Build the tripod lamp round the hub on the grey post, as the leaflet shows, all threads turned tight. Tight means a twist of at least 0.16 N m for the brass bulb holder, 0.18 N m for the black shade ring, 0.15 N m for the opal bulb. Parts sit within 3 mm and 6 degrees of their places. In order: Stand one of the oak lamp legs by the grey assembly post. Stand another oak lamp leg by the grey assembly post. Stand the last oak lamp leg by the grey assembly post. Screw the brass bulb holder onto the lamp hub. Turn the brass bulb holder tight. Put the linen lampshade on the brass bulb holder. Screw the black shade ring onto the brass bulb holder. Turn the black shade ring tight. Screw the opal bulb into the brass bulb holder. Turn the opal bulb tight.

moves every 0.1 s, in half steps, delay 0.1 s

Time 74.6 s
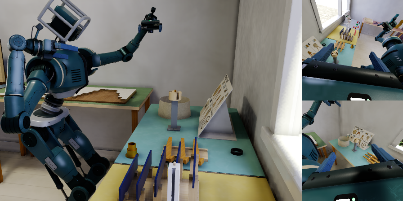C515 R415526546581521555559465427110e373587493 L496505659496532405400504506110e454546726

hold
R500496500 L500496500
R500484500e500484500 L500484500e500484500
R500468500e500468500 L500468500e500468500
R500456500e499454497 L500454500e501456498
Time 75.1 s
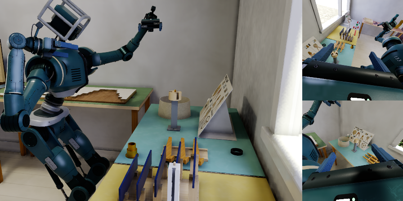C515 R416523546581521555559465427110e373585493 L496502659496532405400504506110e454544726

R500452500e498450495 L500452500e503456497
R500454500e499454497 L500456500e503458497
R500458500e500458500 L500458500e500458500
R500462500e500462500 L500460500e499460502
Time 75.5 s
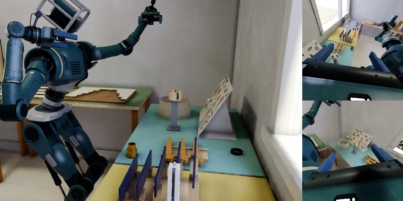C515 R416512546581521555559465427110e372574492 L496492659496532405400504506110e454535726

R500464500e500464500 L500464500e499464502
R500464500e501464503 L500464500e499464502
R500462500e501462503 L500462500e499462502
R500466500e502468505 L500466500e497464503
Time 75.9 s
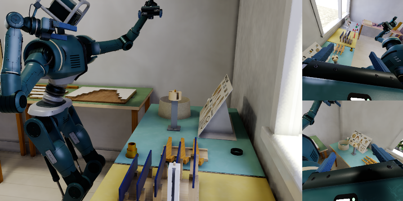C515 R416503546581521555559465427110e372564492 L496483659496532405400504506110e454524726

R500478500e504480506 L500478500e496474505
hold
hold
hold
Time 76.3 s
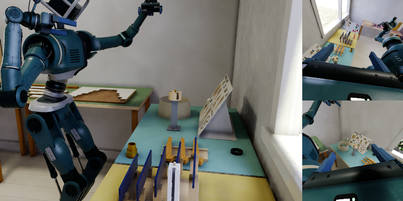C515 R415500546581521555559465427110e373561493 L496480659496532405400504506110e454521727

hold
hold
B500499502
B502496509
B506491519
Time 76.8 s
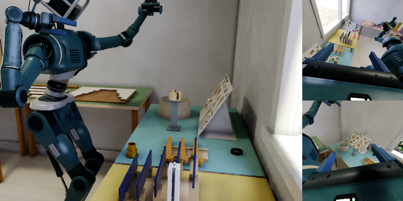C515 R416500546581521555559465427110e373561493 L496480659496532405400504505110e454521726

B509485531
B512480542
B515475551
L500500500 B517472558
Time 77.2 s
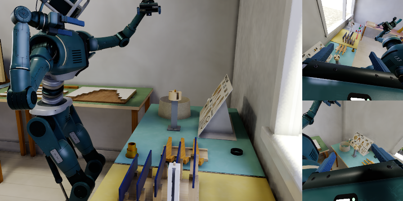C515 R425500543576521562565465432110e387561487 L495480663505532405400504497110e446521727

B519469564
B521468569
B522467572
B522466572
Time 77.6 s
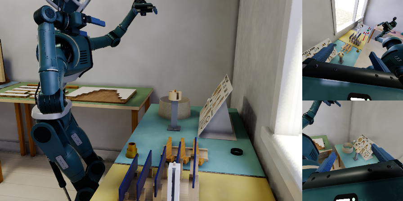C515 R448500540560521577578465448110e429561476 L490480673525532409403504475110e427521724

B521466571
B520468568
B518471563
B516474556
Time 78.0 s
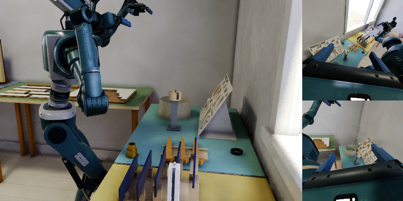C515 R468500542544521587587466464110e457561475 L485480680542532415410504457110e414521719

B514478547
B511482538
B508487527
B504492516
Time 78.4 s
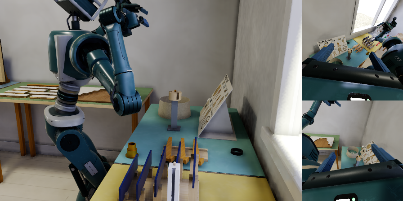C515 R485500547530521593591466479110e485561479 L479480685555532423418504443110e403521712

hold
hold
hold
hold
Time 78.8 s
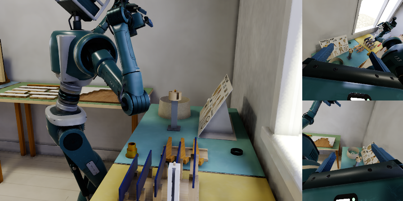C515 R486500547528521594592465480110e487561479 L478480686557532424419504441110e402521711

hold
hold
R511498493499502508460 L505508493506500502500
R522496487499504521460 L510518485513502505500
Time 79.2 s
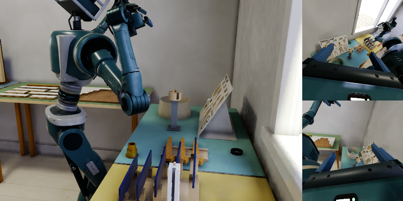C515 R487500547528521594592466480110e486561479 L478480686557532424419504441110e402520711

R536504479498506533460 L518536475519504505500
R549516471498510544460 L523556466525504507500
R559530467500518558460 L527576461530504511500
R565542464501524566465 L532590454534504511500
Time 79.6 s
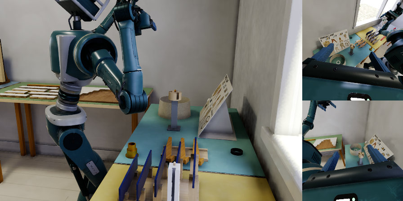C515 R494501543527528592596488476084e485560477 L481488680553544428417509444110e404521711

R564554466502530569500 L533598451536506511500
R561566469502534569500 L533600451536506511500
R555574472503540567500 L533602452536506511500
R550580476503544565500 L533600452536506511500
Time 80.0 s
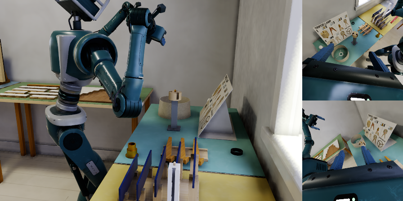C515 R510515535528542586578542454049e477566476 L489512668545569443414516452110e410524710

R542588479504546563500e452532497 L531596456534506511500
R537594482504548563500e433520484 L530590460531504509500
R532596484503550561500e431516485 L525576467525504507500
R526598486502552556500e440516495 L521560474518504504500
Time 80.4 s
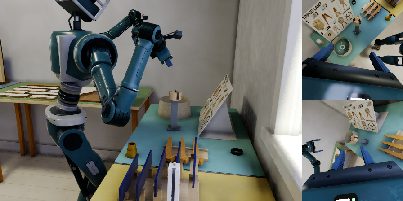C515 R518532531532553578536570438049e468571475 L496530660538583459411520459110e417525708

R521602489501554556500 L515544482510502502500
R514606490501554556500 L511530489504500501500
R509608493502554556500 L505514493
R506608496503556555500
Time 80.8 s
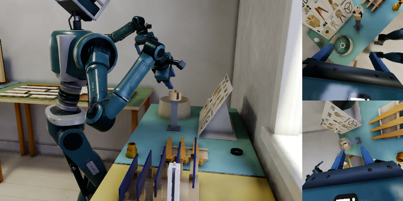C515 R523559528535569564470573438049e453575474 L499541655535587466410522463110e421527706

R501610496501556554500
R496610499501556556500
R492610499501556556500
R489610500501554556500
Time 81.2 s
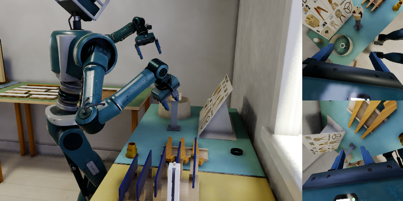C515 R524584527527581551421549463049e447576474 L499541655535587466410522463110e421527706

R487610501503554555500
R485604501503550550500
R485590501502540541500
R489572502503532533500
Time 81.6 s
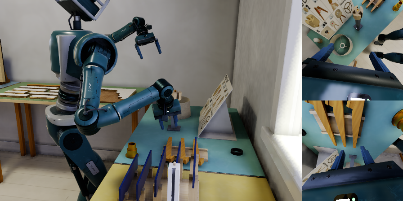C515 R521605527514588545402517496049e446578476 L499541655535587466410522463110e421527706

R494552504503520520500
R497534503501508509500
R497516501
hold
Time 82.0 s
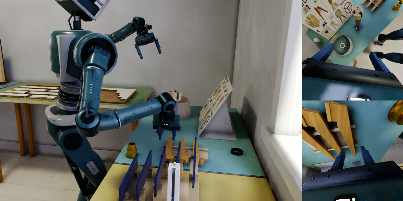C515 R519618528506589545401500512049e445581478 L499541655535587466410522463110e421527706

R500500500500500500500
hold
hold
R506508500
R512518502500502500500
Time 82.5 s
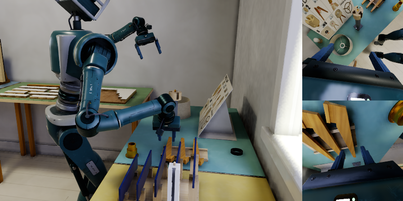C515 R519619528506589545401500512049e445581479 L499541655535587466410522463110e421527706

R513528505
R509536505
R505538504
R502536505
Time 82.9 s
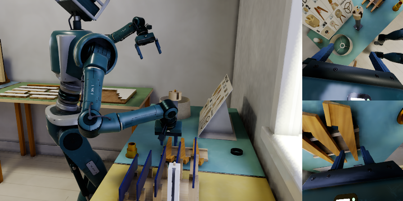C515 R521625529506589545401500513049e447582480 L499541655535587466410522463110e421527706

R500530504
R501524503
R499514502
hold
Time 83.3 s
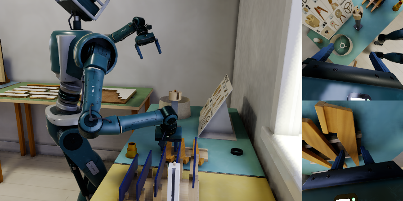C515 R522631529506589545401500513049e446584482 L499541655535587466410522463110e421527706

hold
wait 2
R500500500500500500460
R500500500500500500460
R500500500500500500460
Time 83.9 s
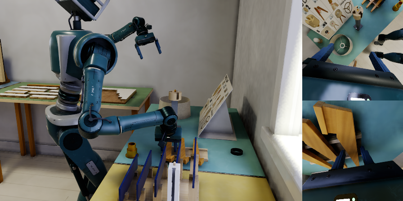C515 R522631529506589545401500513042e446584482 L499541655535587466410522463110e421527706

R500500500500500500463
hold
hold
R502492501501498498500
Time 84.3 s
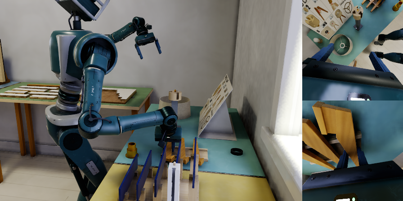C515 R522632529506589545401500513027e446584482 L499541655535587466410522463110e421527706

R502480505501496496500
R503464514504492489500
R508450531510484478500
R513438545517476466500
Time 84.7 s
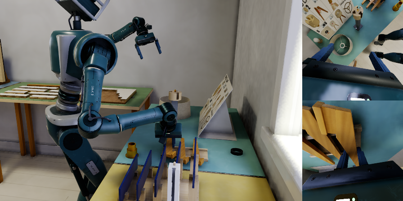C515 R522626532509587548401506508027e446584481 L499541655535587466410522463110e421527706

R518426560521472456500
R521420570520468452500
R523418575521466450500
R524418577521466448500
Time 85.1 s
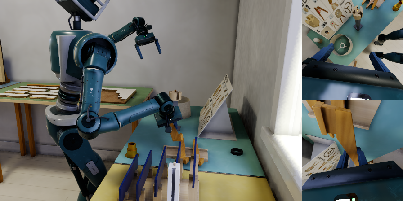C515 R526609546523574563408539489027e445585483 L499541655535587466410522463110e421527706

R524418577520466446500
R524420579520466448500
R522422579520466448500
R523424577518466447500
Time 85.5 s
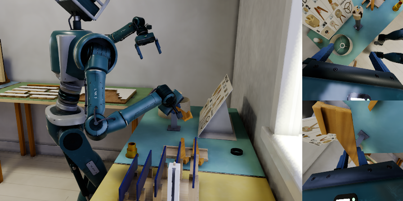C515 R532590565530549582441577475027e453590489 L499541655535587466410522463110e421527706

R521428574516468446500
R522430572516468446500e554516544
R520434572517466444500e558516551
R518440571517466444500
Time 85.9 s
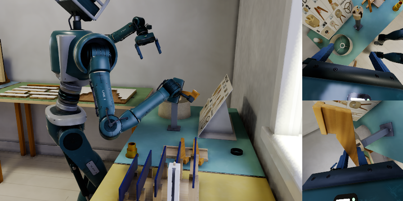C515 R537574582523528593484596476027e465593498 L499541655535587466410522463110e421527706

R517444568514468445500
R517450564512468445500
R516458561513468443500
R512464558513468443500
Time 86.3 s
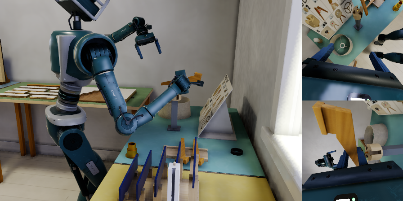C515 R541563596506512599530595487027e479593510 L499541655535587466410522463110e421527706

R512472554510470444500e552488566
R512480549510470444500
R508488548511468442500
R507496543511470442500
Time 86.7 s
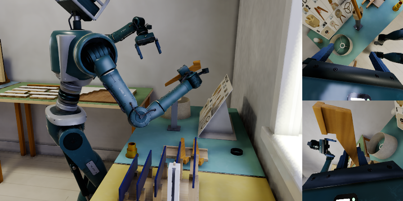C515 R544559606488506599564577503027e488590521 L499541655535587466410522463110e421527706

R509502540510470444500
R506512536508468443500
R503522531509470441500
R503530527509470441500
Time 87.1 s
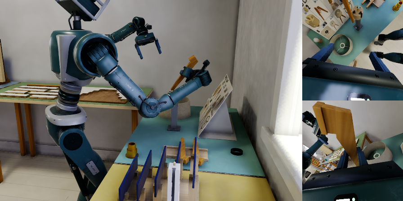C515 R545560615467508594586543527027e498583532 L499541655535587466410522463110e421527706

R502538522508470443500
R502548518508468443500
R499558515508468443500
R497566509508470443500
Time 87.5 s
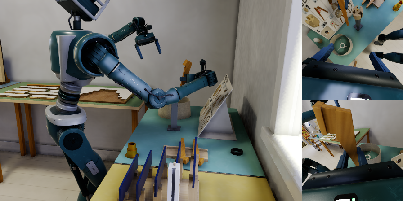C515 R545571620450523583585497552027e507573542 L499541655535587466410522463110e421527706

R496572505508470443500
R496572500507472452500
R494566498506476462500
R495554496504484472500e497504509
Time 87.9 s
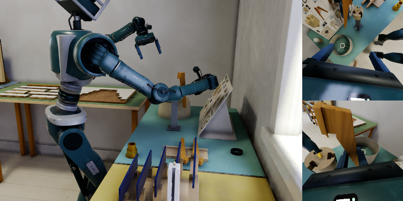C515 R544585620444537575568469566027e508570544 L499541655535587466410522463110e421527706

R497538497502492484500
R499528497500496494500
R500520500
R500512500
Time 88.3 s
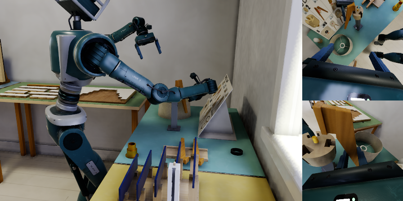C515 R544594619444542571560461570027e508571546 L499541655535587466410522463110e421527706

R500506500
hold
hold
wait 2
R501504496
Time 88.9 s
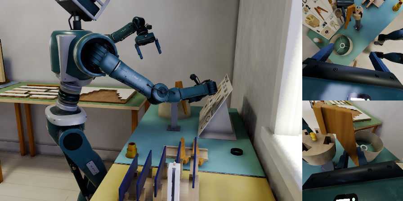C515 R544595619444542571560461570027e508571546 L499541655535587466410522463110e421527706

R504508495498502499500
R504512495
R501514498
R500516500
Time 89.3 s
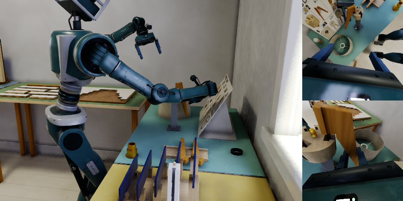C515 R544597618445543572560461570027e508571546 L499541655535587466410522463110e421527706

R500514500
R500514500
R500514500
hold
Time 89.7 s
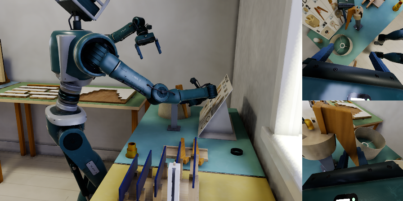C515 R544600618445542572560461570027e507571546 L499541655535587466410522463110e421527706

hold
hold
R500512500
R500524500
R498528499
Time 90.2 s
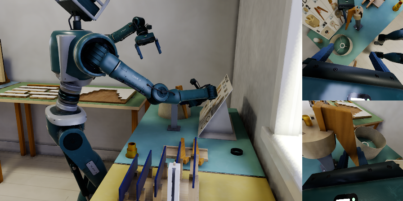C515 R544602618445543572560461570027e507571547 L499541655535587466410522463110e421527706

R500526500
R500522500
R500514500
hold
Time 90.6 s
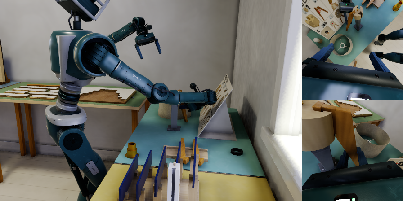C515 R544608618445542572560461570027e507571549 L499541655535587466410522463110e421527706

hold
hold
R500502500500500500521
hold
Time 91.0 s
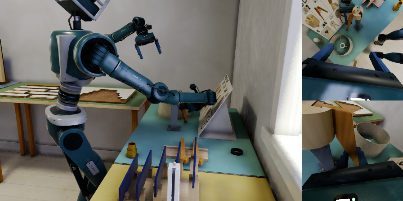C515 R544608618444543571560462570031e507570549 L499541655535587466410522463110e421527706

hold
hold
hold
hold
R506496496
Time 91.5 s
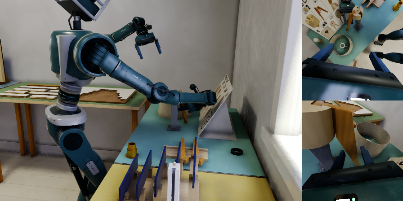C515 R544608618444543571560462570048e507570549 L499541655535587466410522463110e421527706

R512492485
R523484472
R532476459
R531468458496502492500
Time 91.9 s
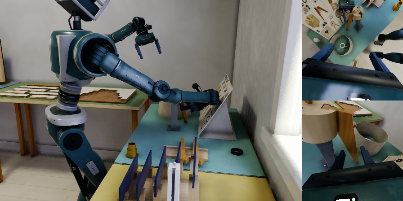C515 R549604612445542572560461570048e510566547 L499541655535587466410522463110e421527706

R520466469491506484500
R509464476489510479500 L500500500
R506462479489512477500
R507458477486512474500e487518448
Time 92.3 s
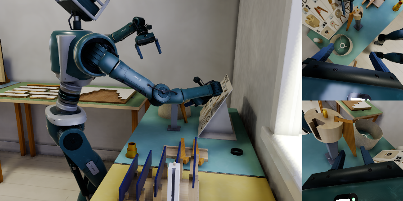C515 R552597607455554571559458569048e509570538 L499541655535587466410522463110e421527706

R509442471482516461500e489510443
R511426464478520451500e495498434
R514416456477518447500e504482437
R521412450477516447500
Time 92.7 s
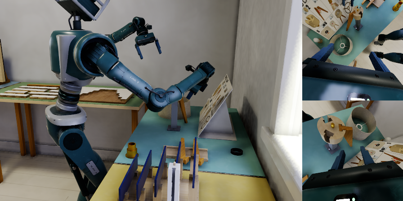C515 R554584600484574565554451569048e507572525 L499541655535587466410522463110e421527706

R531410441478512449500
R537412435483508455500
R544418429486502463500
R550426423490496471500e510458467
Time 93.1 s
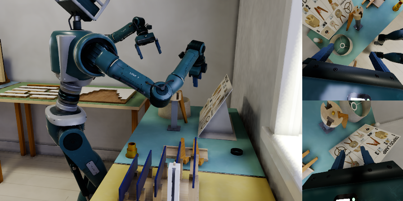C515 R562562584521583552538444574048e511560511 L499541655535587466410522463110e421527706

R556436418493490478500e508460473
R556442418497486486500e507458475
R554448418498486489500e506460479
R550456423498488489500
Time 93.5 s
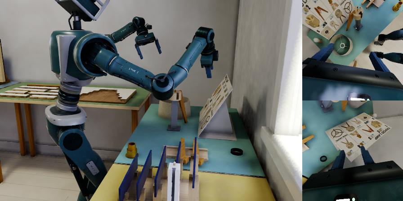C515 R574548566527582551524443578048e512552505 L499541655535587466410522463110e421527706

R542464434497490486500
R533472451496496483500
R524488475497500484500
R515502493498502489500
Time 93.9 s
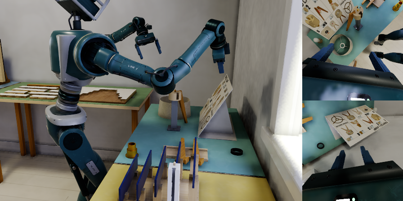C515 R581542555533580551515443581048e512547502 L499541655535587466410522463110e421527706

R508504501
hold
hold
hold
B500499496
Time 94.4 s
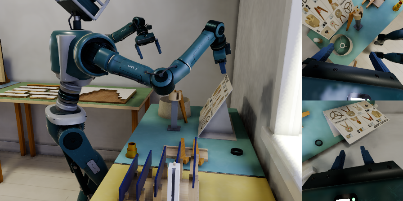C515 R583543555536579550513443581048e512547501 L499541655535587466410522463110e421527706

B499498487
B498495476
B497492466
B497490456
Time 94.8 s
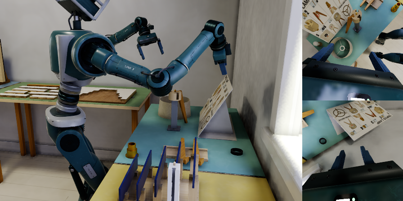C515 R581543541539579547519443580048e506547492 L504541647533587464407522469110e430527703

B496489446
B495487438
B495485432
B494484428
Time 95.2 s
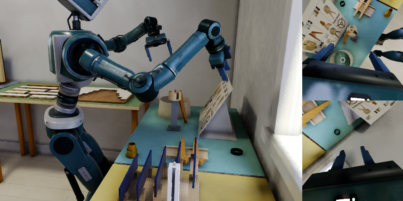C515 R573543509546579540531443576048e495547476 L514541626526587459404522484110e446527694

B494484425
B494484423
R500500500498500499500 B494484423
B494484424
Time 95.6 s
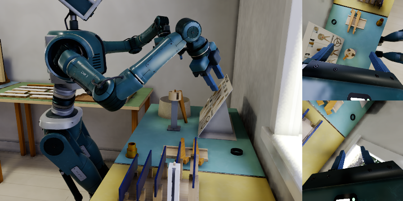C515 R553543464554579529548443567048e470547451 L523541591516587454403522507110e473527674

B494484428
B495485433
B495487440
B496489448
